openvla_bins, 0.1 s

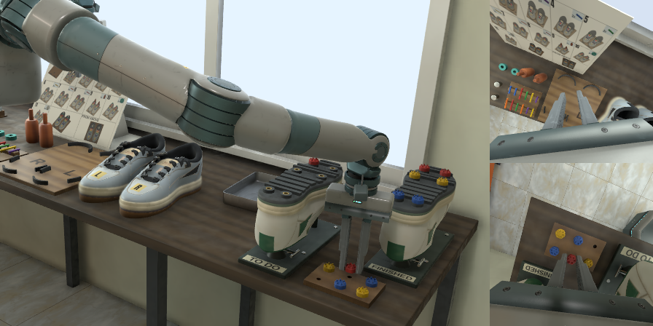R 221 212 1222, -5 94 33, -93 -16 32, 23. L -498 -279 1831, -6 94 33, 100 7 -2, 28. Base. Camera 637, 6 -94 -33

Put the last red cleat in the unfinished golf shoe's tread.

129 110 122 129 108 121 0 128 128 128 128 128 128 56 128 128 128
